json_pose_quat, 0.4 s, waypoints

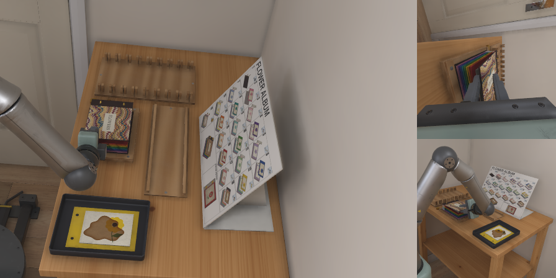R 458 106 72, -1 93 -37, 0 37 93, 24. Camera 633 -842 1093, 10 69 -72, 99 -1 13
{"arm": {"position": [0.458, 0.106, 0.072], "rotation": [0.001, 0.004, -0.827, -0.562], "gripper": 0.024}}

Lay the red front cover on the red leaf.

{"arm": {"position": [0.458, 0.097, 0.059], "rotation": [0.003, 0.004, -0.867, -0.498]}}
